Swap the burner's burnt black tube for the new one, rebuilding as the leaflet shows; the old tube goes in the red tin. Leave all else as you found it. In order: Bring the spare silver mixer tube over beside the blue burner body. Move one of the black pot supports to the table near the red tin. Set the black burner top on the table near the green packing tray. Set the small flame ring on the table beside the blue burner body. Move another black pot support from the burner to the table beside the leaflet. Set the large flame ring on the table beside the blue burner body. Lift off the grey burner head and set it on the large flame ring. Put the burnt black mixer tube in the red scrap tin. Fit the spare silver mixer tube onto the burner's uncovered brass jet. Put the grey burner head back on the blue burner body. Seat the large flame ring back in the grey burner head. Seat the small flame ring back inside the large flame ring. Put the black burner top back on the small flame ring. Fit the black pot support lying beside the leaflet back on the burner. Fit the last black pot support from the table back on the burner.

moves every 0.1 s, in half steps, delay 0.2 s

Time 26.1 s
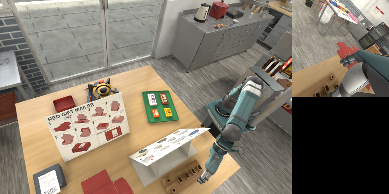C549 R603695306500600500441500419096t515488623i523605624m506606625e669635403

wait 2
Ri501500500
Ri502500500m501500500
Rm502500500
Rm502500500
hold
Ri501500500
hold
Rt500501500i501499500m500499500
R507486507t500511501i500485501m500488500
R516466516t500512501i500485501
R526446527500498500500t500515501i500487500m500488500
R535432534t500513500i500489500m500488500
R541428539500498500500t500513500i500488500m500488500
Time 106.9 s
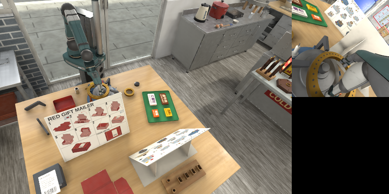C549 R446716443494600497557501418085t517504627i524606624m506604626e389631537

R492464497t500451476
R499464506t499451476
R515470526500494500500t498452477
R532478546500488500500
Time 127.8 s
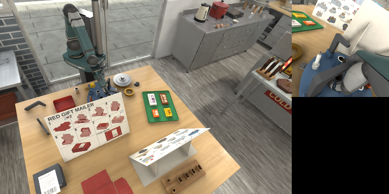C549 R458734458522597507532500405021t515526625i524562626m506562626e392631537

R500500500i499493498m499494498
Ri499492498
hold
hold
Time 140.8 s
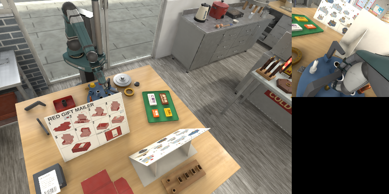C549 R457727458519598506536499407020t515528624i524562625m506563625e390630541

R500530502
R500518500
hold
hold
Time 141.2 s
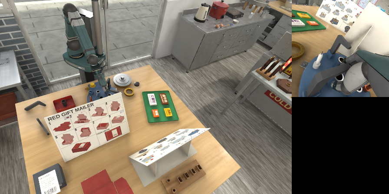C549 R458734458519598506537498407020t515528624i524562625m506563625e392631538

Rt501509498i499496499m500495498
Rt500503500i500499500m500498500
Rt500499500i500501500m500501500
Rt500497500i500503500m500503500
Rt500495500i500505500m500505500
Rt500493500i500509500m500509500
Rt500496500i500507500m500507500
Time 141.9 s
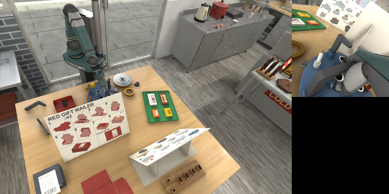C549 R458734458519598506537498407023t515526624i524564625m506565626e392631538

hold
Rm500501500
hold
hold
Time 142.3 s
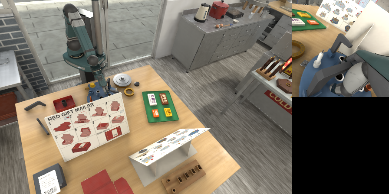C549 R458734458519598506537498407037t515521624i524572625m506573626e392631537

hold
R500476500
R500452498
R494442485500502500500
R492440469500506500500
R492438467502506500500
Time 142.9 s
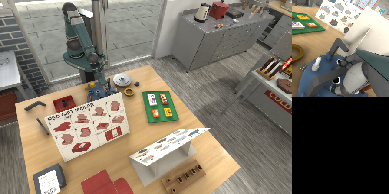C549 R458728458519598506537498407037t515521624i524572625m506573626e391630540

R495434478
R504438501498496502500
R513448521499490504500t500498500i500502500m500502500
R520468534499488504500
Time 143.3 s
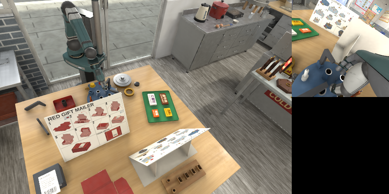C549 R457714452519598506534499406037t515521624i524572625m506573626e388629542

R525490537499486504500
R525500539499484504500
R527500539499484504500
R535500554497480504500
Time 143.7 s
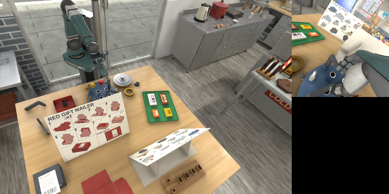C549 R461709459515599506544499410040t515519624i524574625m506575626e386628546

R545500569497474506500
R550498578495468507500
R550500578495468507500
R543502567497474506500
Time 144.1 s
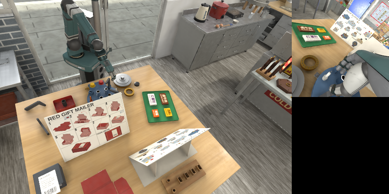C549 R468709471509599505559499419040t515519624i524574625m506575626e386628549

R535506554499480504500
R533524550498482502500
R533544552497480504500
R536560558497476504500
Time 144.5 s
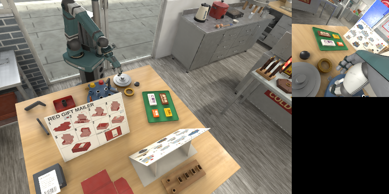C549 R476710484504600503573499431040t515519624i524574625m506575626e386627552

R538566560497476504500
R531558552496480502500
R523544539498484502500
R513522525
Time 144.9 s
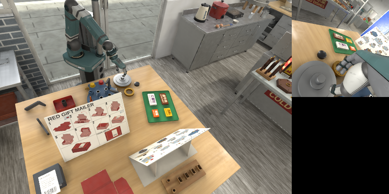C549 R483723496500600501583500445040t515519624i524574625m506575626e391628551

hold
R502500504500500498500
hold
hold
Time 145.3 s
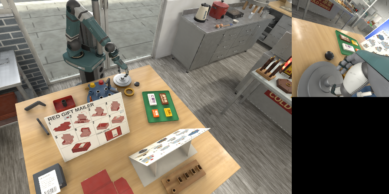C549 R485727500500600500586500449040t515519624i524574625m506575626e394629550

R500516498
R501530496
R502534498
R500532500
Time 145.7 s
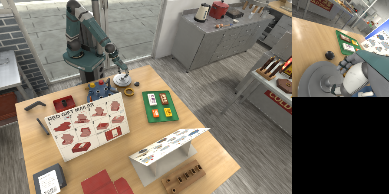C549 R486729500500600500586500449040t515519624i524574625m506575626e395629549

R498528500
R500524500
R500514500
hold
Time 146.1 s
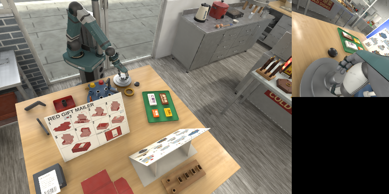C549 R486736499500600500586500449040t515519624i524574625m506575626e398631547

hold
Rt500505500i500495500m500494500
hold
Rt500505500i500495500
Rt500505500i500495500m500494500
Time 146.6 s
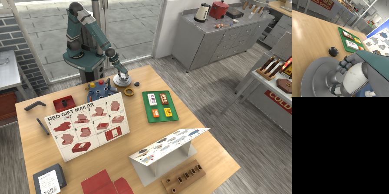C549 R486737499500600500586500449039t515520624i524574625m506574626e399631547

Rt500504500i500495500m500494500
Rt500499500i500495500m500494500
Ri500495500m500494500
Ri500495500m500497500
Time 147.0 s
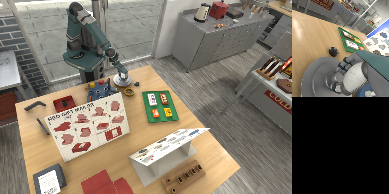C549 R486737499500600500586500449026t515525625i524567625m506566626e399631547

Ri500495500m500500499
Ri500494500
Rt501508499i499497499m500495498
Rt502520495i498492496m500489496
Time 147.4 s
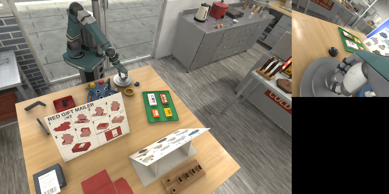C549 R486737499500600500586500449024t515523625i524562626m506563626e399631547

Rt503529490i497487494m499485494
Rt502523493i498489496m499488495
hold
hold
